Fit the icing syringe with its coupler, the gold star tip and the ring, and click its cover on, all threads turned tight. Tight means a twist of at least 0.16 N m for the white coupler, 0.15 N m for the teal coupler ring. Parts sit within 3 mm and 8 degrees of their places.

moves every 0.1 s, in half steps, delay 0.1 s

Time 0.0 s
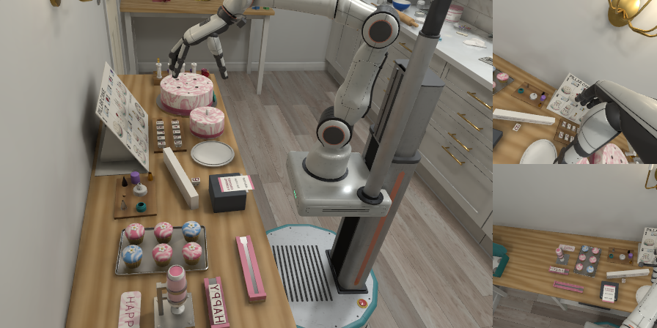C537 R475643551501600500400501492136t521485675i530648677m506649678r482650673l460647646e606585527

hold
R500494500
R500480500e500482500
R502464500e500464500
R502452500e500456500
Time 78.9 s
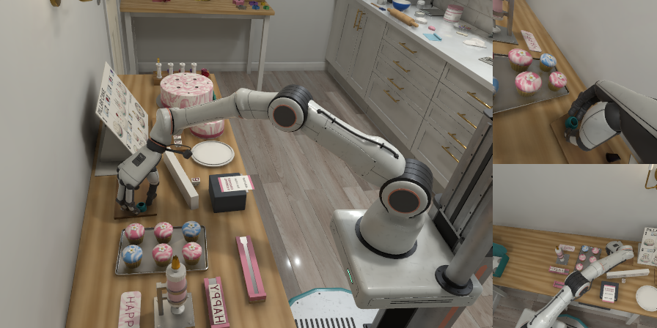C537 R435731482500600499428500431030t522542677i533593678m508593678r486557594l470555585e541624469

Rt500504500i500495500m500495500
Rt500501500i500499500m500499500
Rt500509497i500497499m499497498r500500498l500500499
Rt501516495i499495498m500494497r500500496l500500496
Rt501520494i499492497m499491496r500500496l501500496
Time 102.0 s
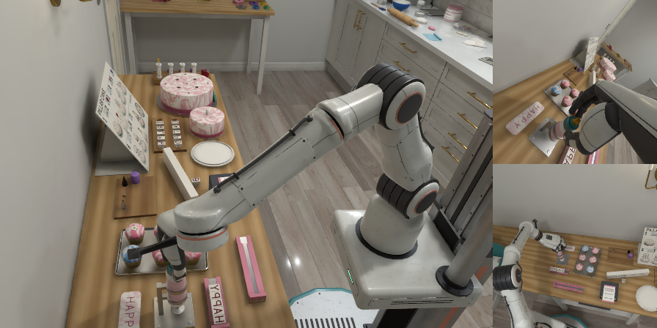C537 R475688391501600500457500590042t521535676i534598678m509598678r486556593l470555584e576580410

R506496503500412502500
R506496505500414502500
R506498505498420502500
R506498505498430502500
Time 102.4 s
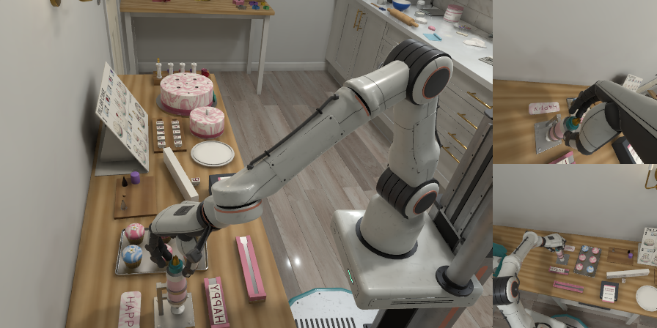C537 R476688391501600501410500543042t521535676i534598678m509598678r486557594l470556585e589572420

R504496504498442502500
R502496504496456502500
R500496504496464502500
R500496504498472502500
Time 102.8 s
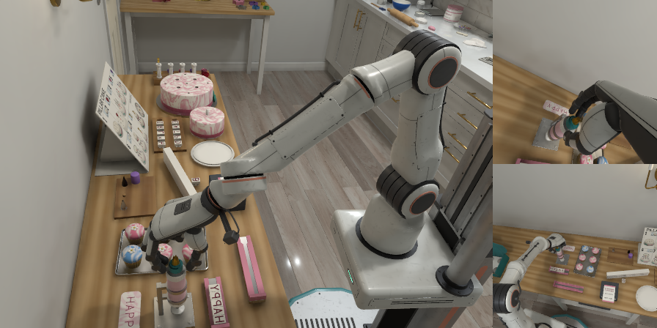C537 R477688391501600501400501499042t521535676i534598678m509598678r486557594l470556585e593570425

R500498504498476502500
R502498504498478500500
R502498504498478500500
R502498504500478500500
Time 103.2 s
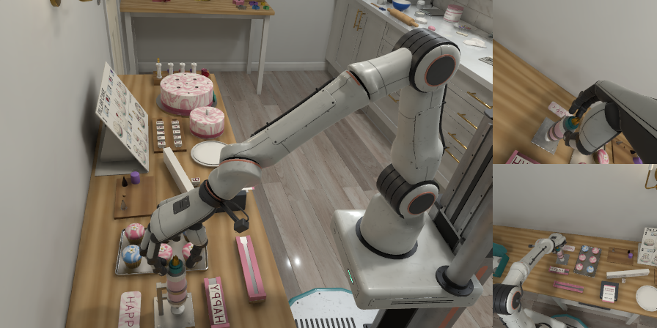C537 R476688391500600500402500478042t521535676i534598678m509598678r486557594l470556585e593570427

R502498502500478500500
R500498502498476500500
R500498502498474500500
R502498502500472500500
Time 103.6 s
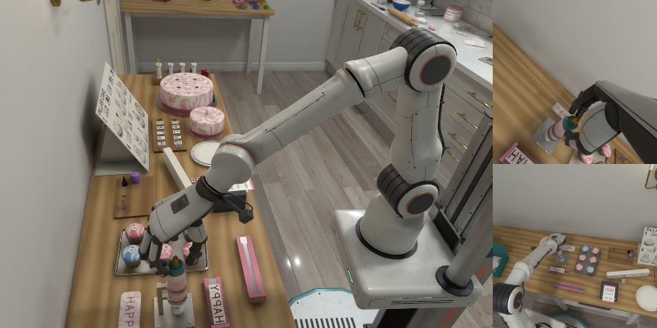C537 R476688391500600500408500462042t521535676i534598678m509598678r486557594l470556585e592570428

R502500502500468500500
R502498502500462500500
R500498504500456500500
R502498504498448500500
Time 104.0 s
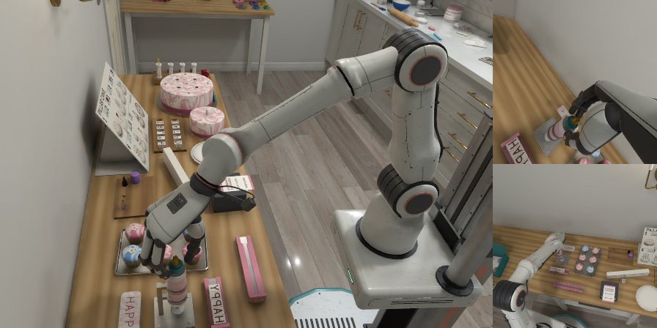C537 R476688391500600500418500443042t521535676i534598678m509598678r486557594l470556585e588572429

R502500504498438500500
R500500504500430500500
R500500504500420498500
R500500504500414498500
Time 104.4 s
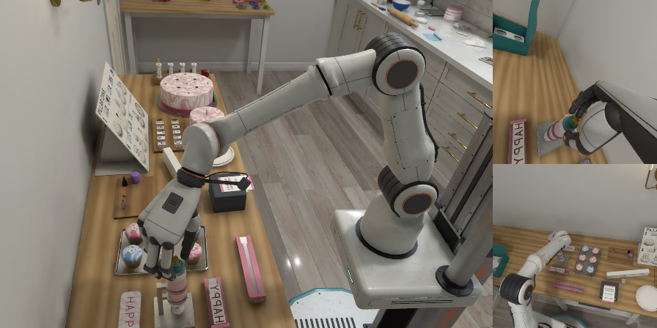C537 R476688392499600500449500414042t521535676i534598678m509598678r486557594l470556585e578575431

R502502504500414498500
R502502504502418496500
R502500504502428496500
R500500504502442496500
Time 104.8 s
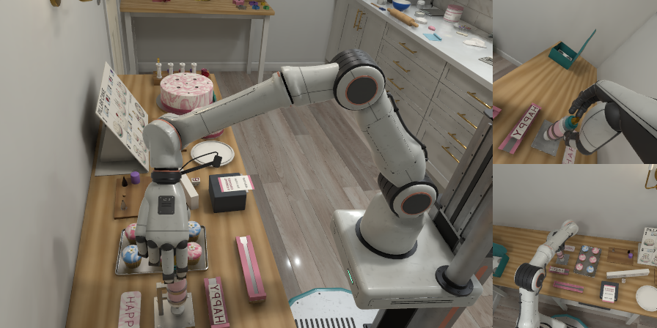C537 R476688392499600499518500402042t521535676i534598678m509598678r486557594l470556585e562586430

R502502502502466496500
hold
hold
hold
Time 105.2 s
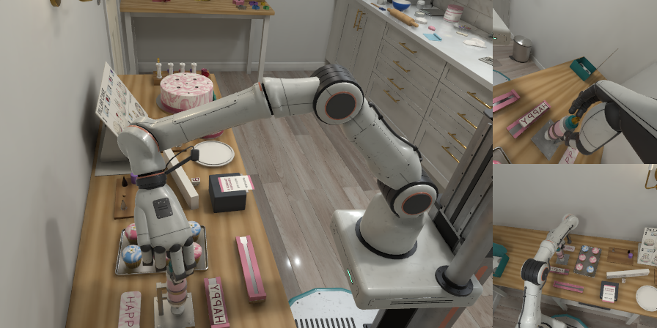C537 R475688392500600500545500411042t521535676i534598678m509598678r486557594l470556585e554592428

Rt500501500i500497500m500498500
R502498502t500503500i500495500m500495500
hold
Rt500503500i500495500m500495500
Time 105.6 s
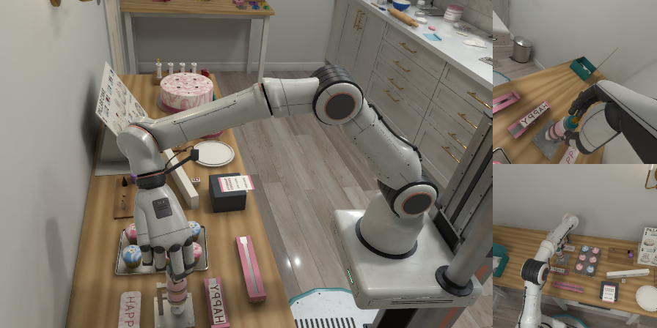C537 R475688392500600500544500410037t521537676i534595678m509595678r486557594l470556585e554592428

Rt500503500i500495500m500495500
Ri500495500m500501500
Rt500503501i500501500m500501500
Rt500503501i500501500
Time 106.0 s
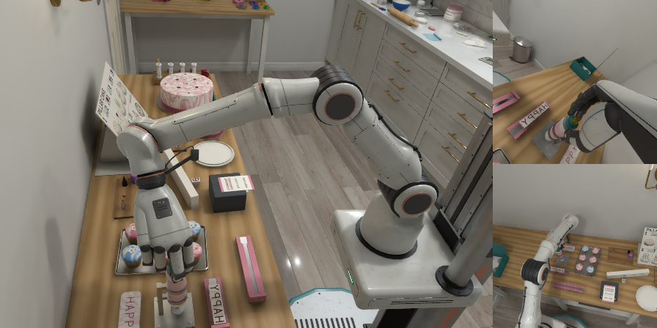C537 R476688392501600500544500410031t522540676i534591678m509593678r486557594l470556585e554592428

Rt500503500
Rt500505500
Rt500505500
hold
Rt500503499i499496499m500497499
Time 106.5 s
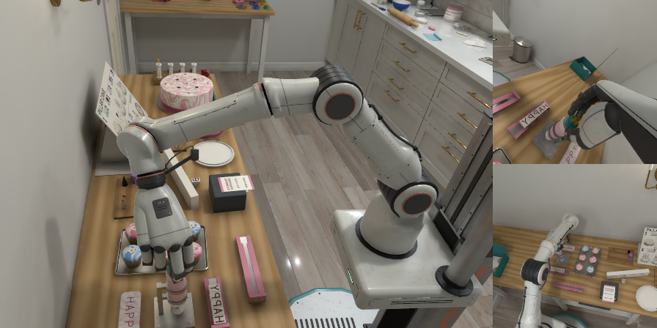C537 R475688392501600500544500410028t522545677i534593678m509594678r486557594l470556585e554592428

Rt500509497i499493498m500494498r500500497l500500497
Rt501516495i498489497m500491497r500500496l501500496
Rt501517494m500491497r500500496
R502498502500504500500t501517494i499490497r500500496l501501496
R502498502500528500500r500500496l501501496
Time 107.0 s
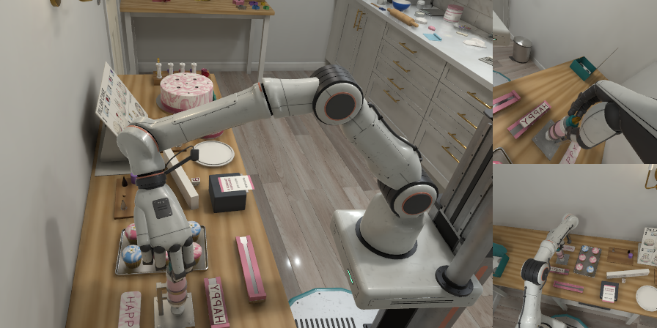C537 R475688392501600500544500410024t522546676i534591678m509592678r486557590l470556582e554592428

R504498502500558500500m499491497r500501496
R504496502498576502500t502517495r500501496l500501497
R504496500498586504500i498491498r500501496l500501497
R504496500500590504500
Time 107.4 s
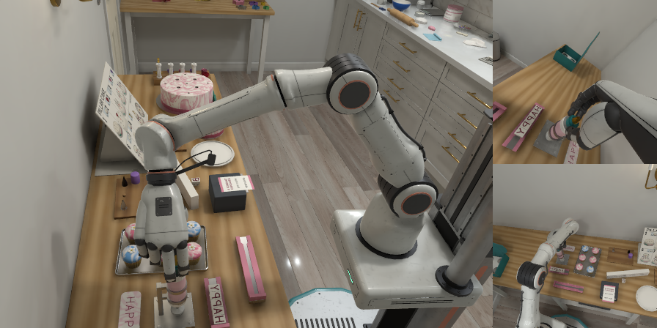C537 R476688392502600500509500400023t521546676i534590678m509592677r486557585l470557577e563585430

R502496500500588502500t503517495r499501497l500501497
R502496500500580504500
R502496500500570504500
R502496500500562504500m500493497r500502498l500501498
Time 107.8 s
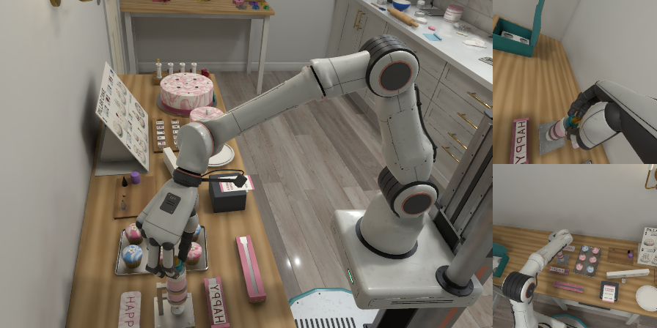C537 R476689392502600500452501412023t521546676i534590678m508591677r486558582l469558574e580575431

R502496500502552504500
R500496500502544502500
R500496500502536502500
R500496500502532502500
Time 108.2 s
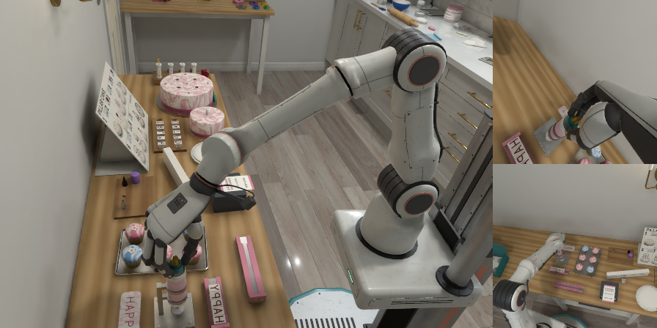C537 R477689392501600499418500442023t522546676i534590678m508591677r486560580l469559572e589571429

R500496500500528502500
R500496500500524502500
R500496500502522500500
R500496500502522500500
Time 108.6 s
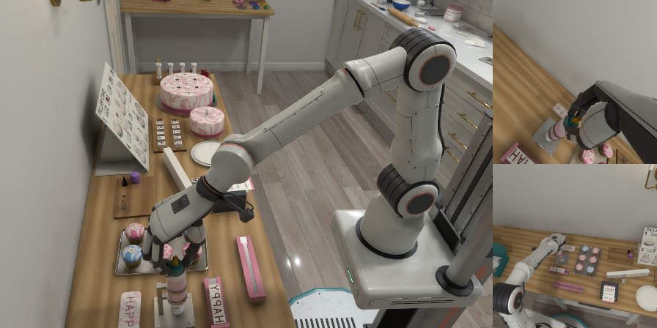C537 R477689391500600499407500463023t522546676i534590678m508591677r486560579l469559572e592570428

R498496502500522500500
R498496502500522500500
R500496500502522500500
R500496500502526500500
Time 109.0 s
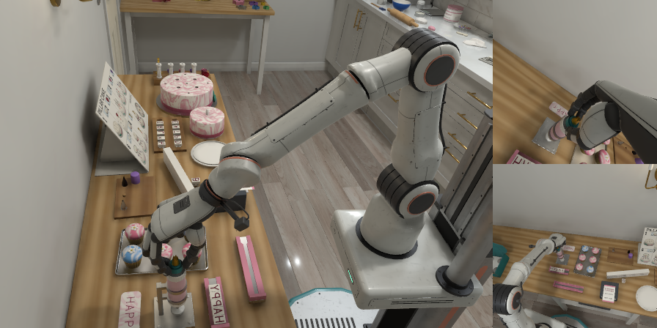C537 R477689391500600499402500482023t521546676i534590678m508591677r486560579l469559572e593570427

R500498500500530500500
R500498502500536500500
R498498500502544500500
R498498500502558500500
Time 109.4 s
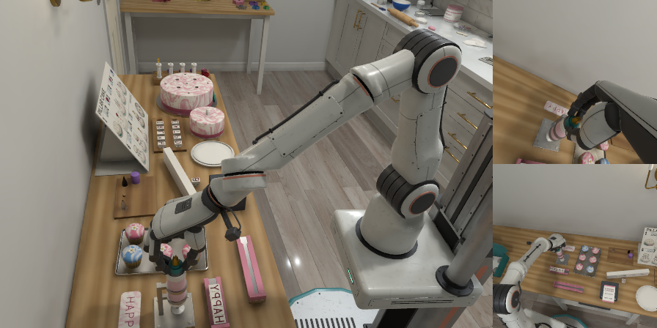C537 R477689391500600499400500501023t520546676i534590678m508591677r486560579l469559572e593570425

R498496500502574500500
R498498502502582500500
R496498502502588498500
R496498502502590498500
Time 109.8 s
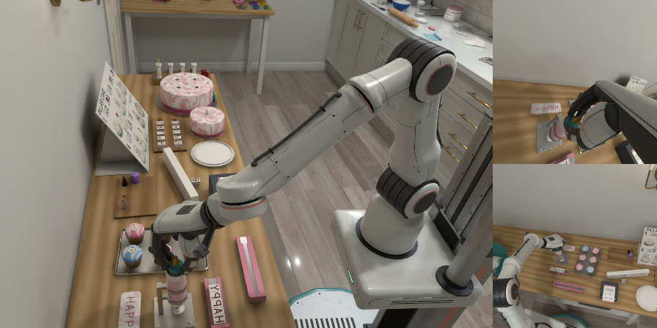C537 R476689391499600499412500547023t520546676i534590678m508591677r486560579l469559572e588573419

R496498502502590498500
R498498502502592498500t505519494m500494498r499501500
R498498504500592496500
R498498504500592496500
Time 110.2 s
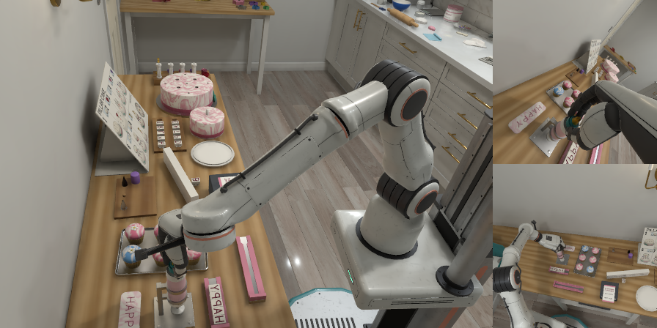C537 R476689391498600499461500592023t520546676i534589678m508591677r486560579l469559572e574582409

R497498506500592496500
R499498506498592498500
R499498506498592498500
R499498506498592498500
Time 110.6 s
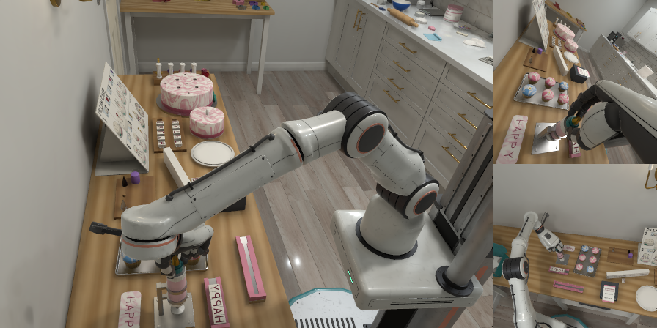C537 R475689391499600501537500593023t520546676i534589678m508591677r485561580l469559572e558596403

R501500506498592498500
R501500508496592498500t505518495i498491497
R501500506496590500500
R503498506496578500500
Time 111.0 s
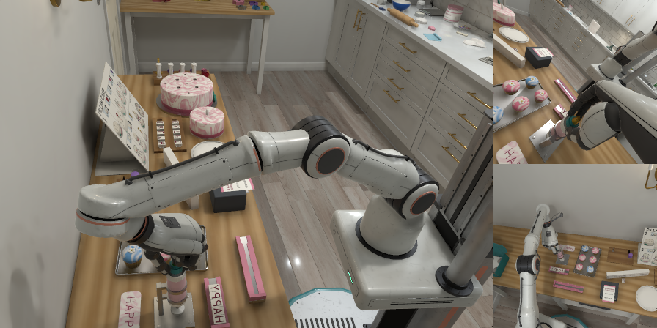C537 R475689391499600502584499555023t521546676i534590678m508591677r485561580l469559572e545611406

R503498506496562500500
R502498504496536498500
hold
R502498504498502500500
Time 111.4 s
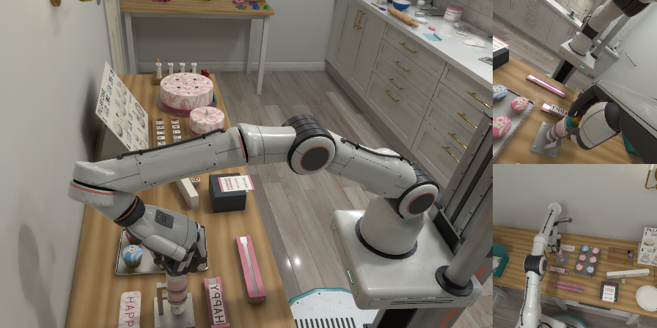C537 R475689391500600501600500503023t521546676i534590678m508591677r485561580l469559572e541614412

hold
hold
Rt504513496i499493498m500494498
R504498504498496500500t501504499i500498499m500498499
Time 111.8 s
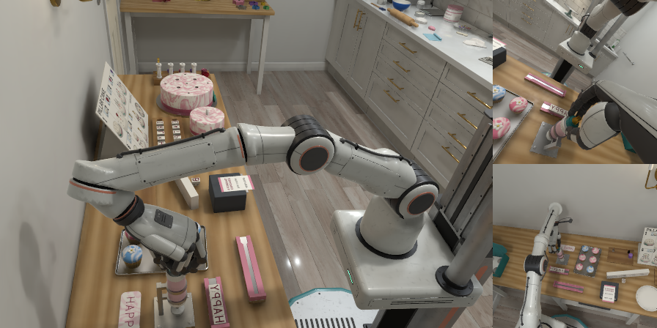C537 R475689391500600501600500503023t521546676i534590678m508592677r485561580l469559572e541614412

R504498504498488500500t500499500i500501500m500501500
R502498502500480500500t500499500
R502498502500462500500t500499500i500502500m500502500
R504500500500446500500t500498500i500502500m500502500
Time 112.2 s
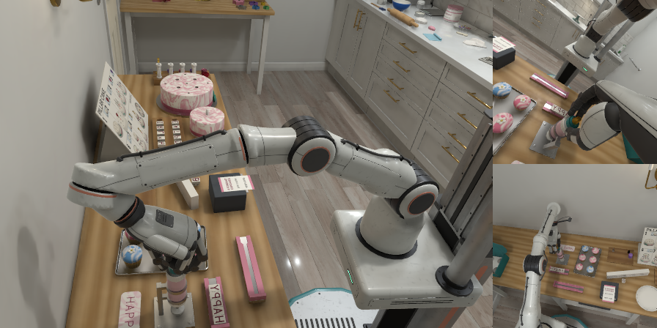C537 R475689391500600500599500515027t521544676i534592678m508593678r485561580l469559572e541614411

R504500500500430500500t500492500i500506500m500506500r500499502l500499502
R504498498502418500500t501490500m500508500r501496505
R504498498502412500500t501493500m501504500r500497509l501497507
R504498498502410500500m501500500r500500506l501498504
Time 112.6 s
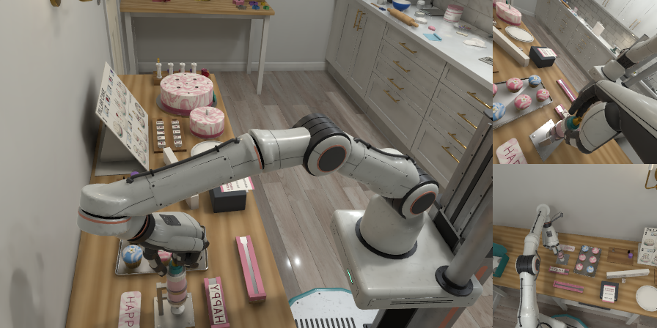C537 R475689391500600500576500566041t521536676i534597678m508600678r486558583l468558574e546609406

R504498498502410500500r500500504l501498508
R506496499502410502500m500498500r500500503
R506496499502408502500l501499506
R506496499502410502500r500500503
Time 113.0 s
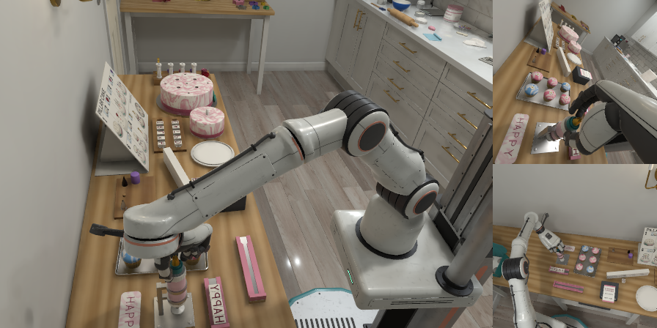C537 R475689391500600500516500599042t521535676i534598678m509599678r486557590l469556582e560594404

R506498501500410502500r500500503
R506498501500410500500r500500503
R506496503500412502500
R506496503500412502500
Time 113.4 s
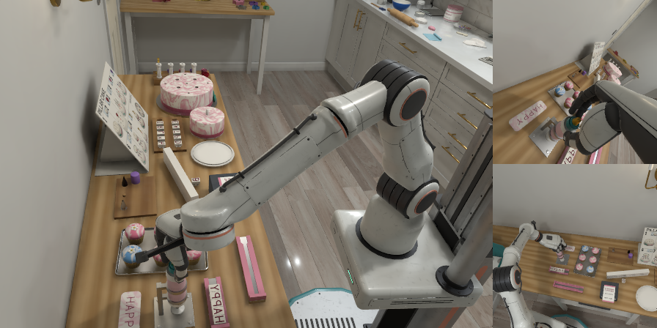C537 R475689391501600500449500586042t521535676i534598678m509598678r486557593l470555585e576580410

R506496505500412502500
R506498505500414502500
R506498505498422502500
R506498505498430502500
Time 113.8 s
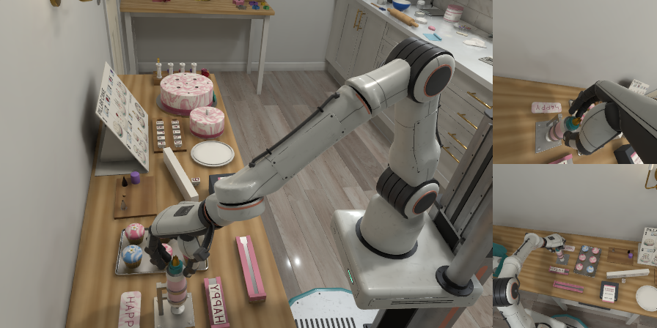C537 R476689391501600501410500543042t521535676i534598678m509598678r486557594l470555585e588572420

R503496506498442502500
R501496506498456502500
R499496506498466502500
R500498504498472500500
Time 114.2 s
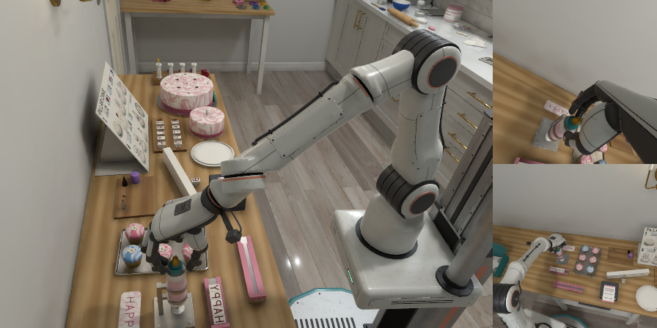C537 R476689391500600501400500498042t521535676i534598678m509598678r486557594l470555585e593570425

R502498504498476500500
R502498504498478500500
R502500502498478500500
R500500502498478500500
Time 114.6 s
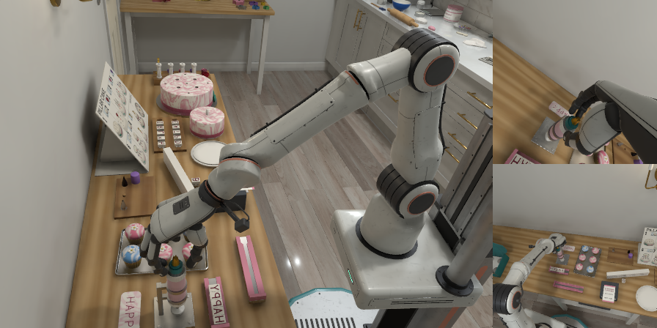C537 R476689391500600501402500478042t521535676i534598678m509598678r486557594l470555585e593570427

R502498502498478500500
R502498504500478500500
R502498502500476500500
R502498502500472500500
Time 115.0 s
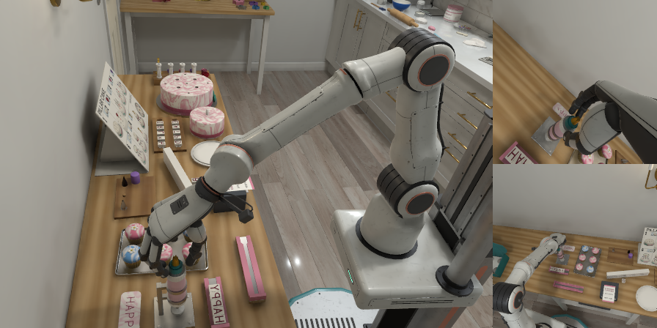C537 R476689392500600500408500460042t521535676i534598678m509598678r486557594l470555585e592571428

R502498504500466500500
R502498502498462500500
R500498502498456500500
R502498502500448500500
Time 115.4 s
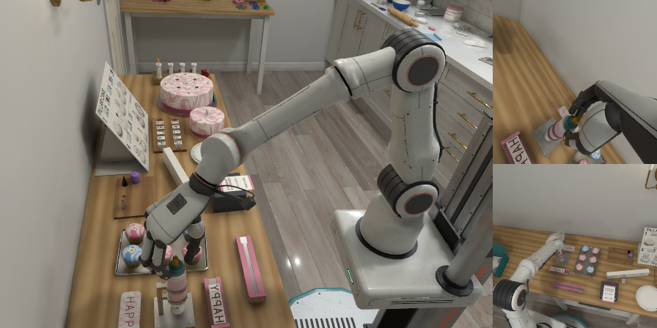C537 R476689392500600500422500437042t521535676i534598678m509598678r486557594l470555585e588572429

R502500504500438500500
R502500504500430498500
R500500504500422498500
R500500504500416498500
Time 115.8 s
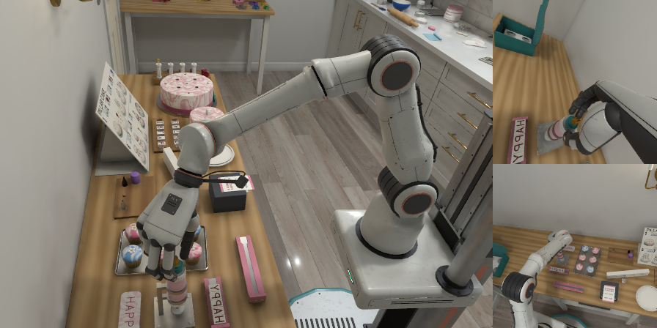C537 R476689392499600500462500408042t521535676i534598678m509598678r486557594l470555585e578576431

R502502504500412498500
R502502504500416496500
R502502504502426496500
R500500504502440496500
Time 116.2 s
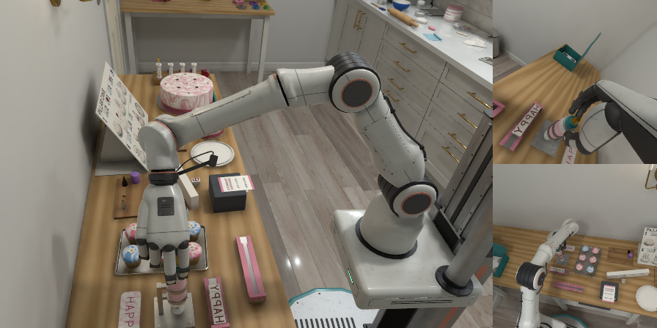C537 R475689392499600499525500403042t521535676i534598678m509598678r486557594l470555585e562586430

R502500502502468496500
R502500502502490496500
R504500504
hold
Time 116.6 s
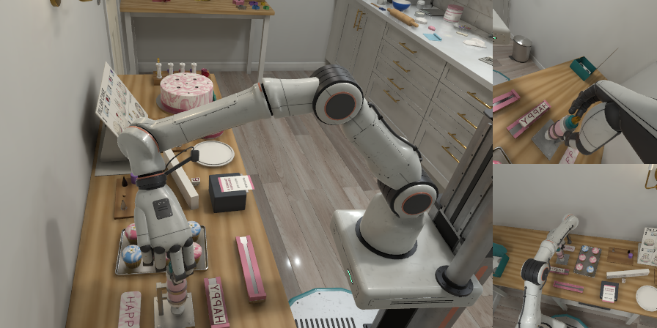C537 R475689392500600500544500410042t521535676i534598678m509598678r486557594l470555585e554592428

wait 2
Rt500504500i500495500m500496500
hold
Ri500495500m500495500
Rt500503500i500495500m500495500
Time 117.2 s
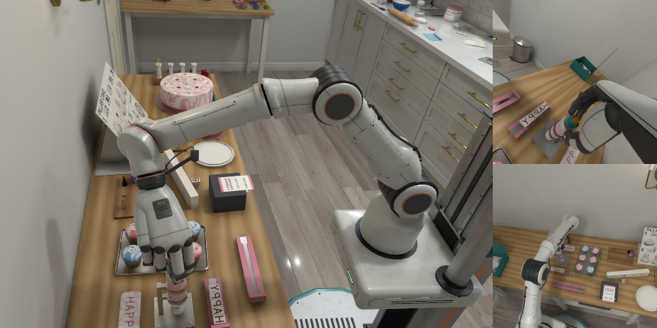C537 R475689392501600500544500410036t522538676i534594678m509595678r486557594l470555585e554593428

Rt500503500i500495500m500500501
Rt500503500i499500500m500501500
Rt500503501i499501500
Rt500503500
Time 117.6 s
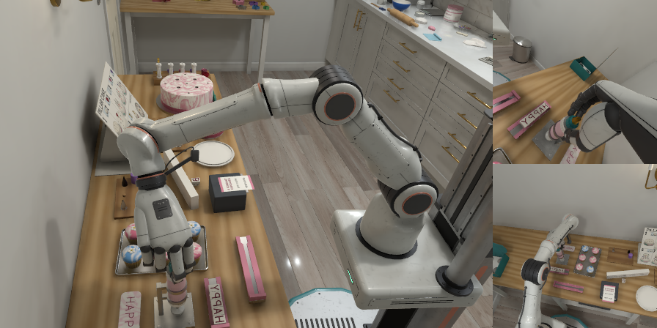C537 R476689392501600500544500410031t522541676i534592678m509594678r486557594l470555585e554593428

Rt500504500
Rt499505500
hold
Rt499500500i500498500m500499500
Rt501509497i499493498m500494498r500500498l500500498
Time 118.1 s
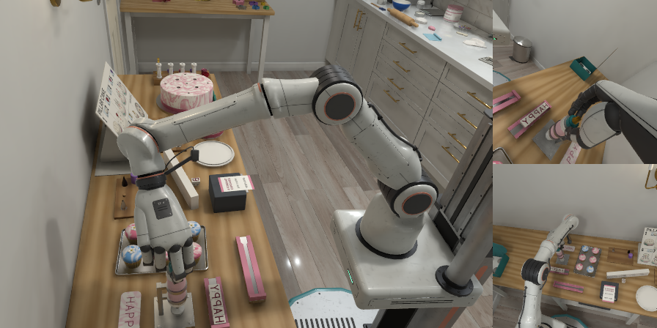C537 R475689392501600500544500410028t521545677i534593679m509595678r486557594l470555585e554593428

Rt502520493i499487496m499489496r500500496l501500496
Rt503527490i498485495m499486495r500500496l501501496
Rt502523492i498487496m499489496r500500496l502501496
R502498500500516500500t502518494i498490497m500491497r500500496l501501496
R502498500500544500500r500501496
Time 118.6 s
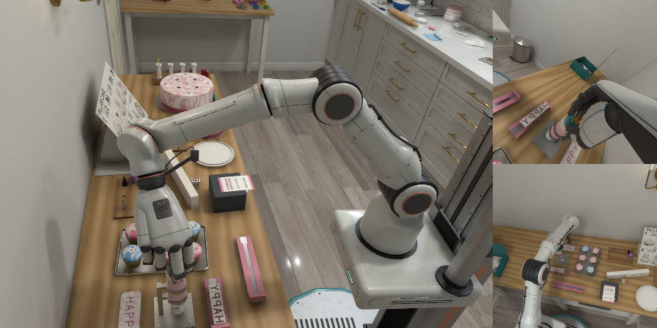C537 R476689392501600500543500410023t522547676i534591678m508593677r486557589l470556580e554593428

R504496500500568502500t502521493i498488497m500490496r500501496l500501497
R504496500498582502500t501524492i498487496m500489496r500501496l500501497
R502496500498586504500t502527491i498486496m499488496r500501496l500501497
R502496500500588504500r499501496l500501497
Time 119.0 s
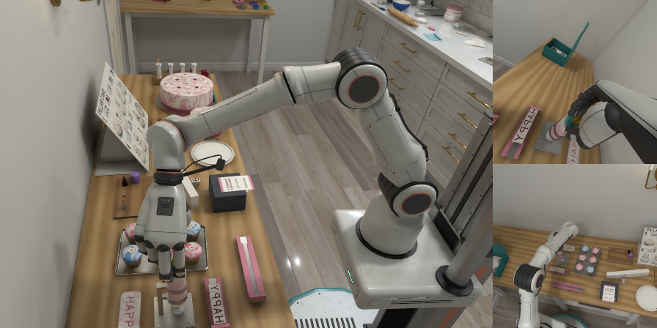C537 R476689392502600500491500400023t522547676i534590678m509592677r486558584l470558576e565584431

R502496500500582504500
R502496500500576504500m500489496r499502498l500501498
R500496500500566504500
R500496500500558504500
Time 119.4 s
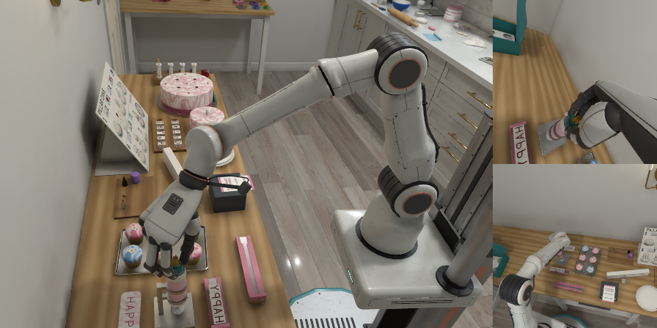C537 R477689392502600499435500424023t523547676i534590678m508591677r486560580l469559573e581574430

R500496500502548502500
R500496500502540502500
R498496500502534502500
R498496500502530502500t500527491r500501499
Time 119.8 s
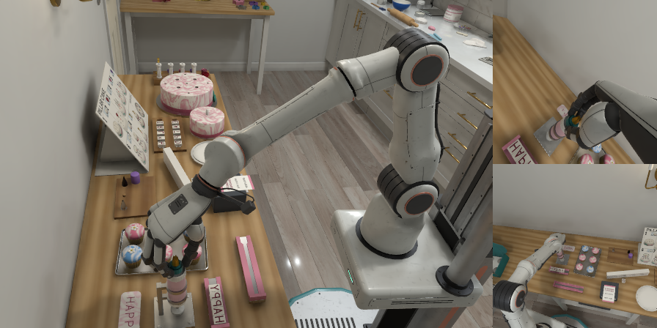C537 R477689392501600499413500451023t523547676i534590678m509592677r485560580l469559572e589571429

R498496502502526502500
R498496502502522502500
R498496502500520502500
R498496502500522500500
